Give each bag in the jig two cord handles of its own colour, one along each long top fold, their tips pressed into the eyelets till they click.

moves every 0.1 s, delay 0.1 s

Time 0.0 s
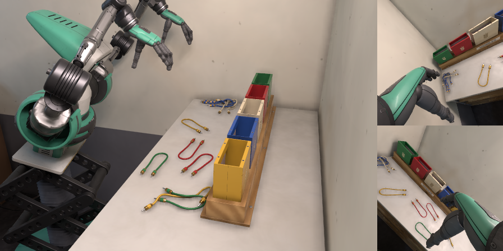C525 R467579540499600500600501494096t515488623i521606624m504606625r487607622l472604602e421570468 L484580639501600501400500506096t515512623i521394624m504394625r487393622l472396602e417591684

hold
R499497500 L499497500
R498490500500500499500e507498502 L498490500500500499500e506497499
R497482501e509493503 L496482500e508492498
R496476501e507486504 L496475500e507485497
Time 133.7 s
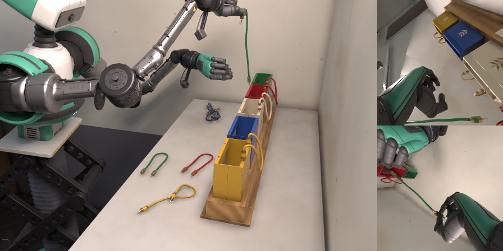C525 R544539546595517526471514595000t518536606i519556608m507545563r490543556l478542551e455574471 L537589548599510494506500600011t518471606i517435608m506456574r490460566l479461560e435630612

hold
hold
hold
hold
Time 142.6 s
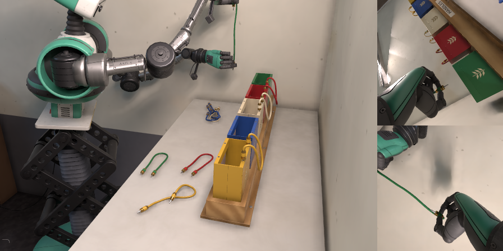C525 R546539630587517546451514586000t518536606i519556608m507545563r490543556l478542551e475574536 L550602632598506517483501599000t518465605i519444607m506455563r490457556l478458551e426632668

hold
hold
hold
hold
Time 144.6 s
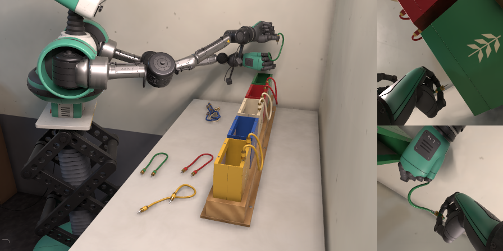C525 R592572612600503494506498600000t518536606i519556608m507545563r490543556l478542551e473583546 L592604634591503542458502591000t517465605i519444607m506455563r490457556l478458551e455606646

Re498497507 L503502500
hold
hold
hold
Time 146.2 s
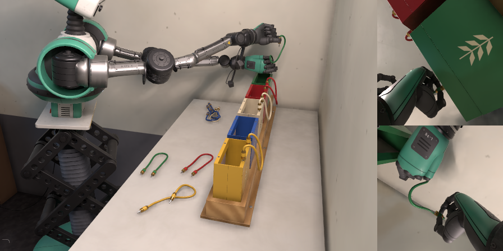C525 R592573612600503492508498600000t518536606i519556608m507545563r490543556l478542551e473582547 L593607635591503542458502591000t517465605i519444607m506455563r490457556l478458551e456603647

L500505501
L500505501
L499505501
L500503501
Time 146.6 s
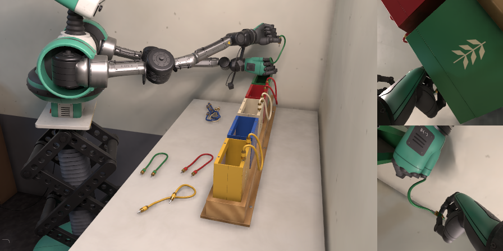C525 R593573612600503492508498600000t518535606i519556608m507545563r490543556l478542551e473582547 L593609635590503543457502590000t517465605i519444607m506455563r490457556l478458551e456602648

L500503500
L500503500
L500504501
L500504502
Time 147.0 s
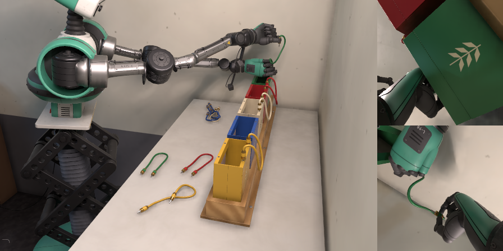C525 R592573612600503492508498600000t518535606i519556608m507545563r490543556l478542551e473582547 L593610635590503543457502590000t517465605i519444607m506455563r490457556l478458551e456600649

L500504502
L500505501
L500506501
L500505501
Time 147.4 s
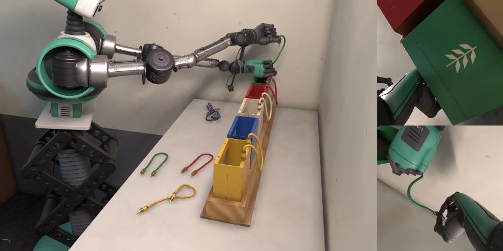C525 R592573612600503492508497600000t518535606i519556608m507545563r490543556l478542551e473582547 L593611635590503542457503590000t517465605i519444607m506455563r490457556l478458551e457598650

L500506501500500500500
hold
hold
hold
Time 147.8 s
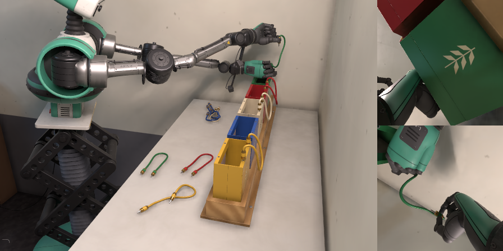C525 R592573612600503492508497600000t518535606i519556608m507545563r490543556l478542551e473582547 L593612635590502543457503590000t517464605i519444607m506455563r490457556l478458551e457597650

hold
hold
hold
hold
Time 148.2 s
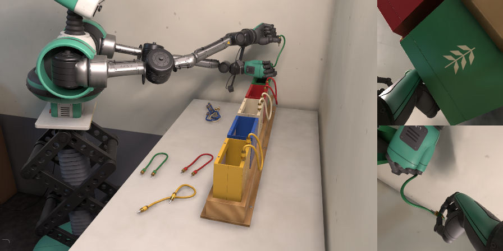C525 R592573612600503492508497600000t518535606i519556608m507545563r490543556l478542551e473582547 L593612635590503543457503590000t517464605i519444607m506455563r490457556l478458551e457597650

hold
hold
hold
hold
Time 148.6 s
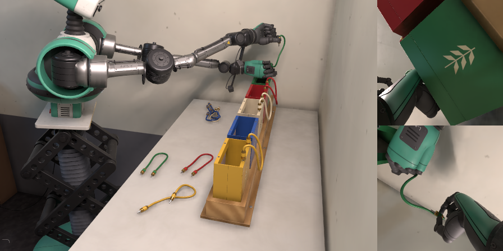C525 R592573612600503492508497600000t518535606i519556608m507545563r490543556l478542551e473582547 L593612635590503543457503590000t517464605i519444607m506455563r490457556l478458551e457597650

hold
hold
hold
hold
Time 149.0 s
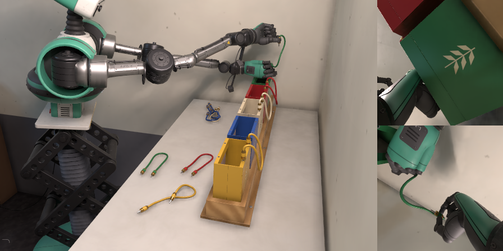C525 R592573612600503492508497600000t518535606i519556608m507545563r490543556l478542551e473582547 L593612635590503543457503590000t517464605i519444607m506455563r490457556l478458551e457597650

hold
Le498507500
hold
hold
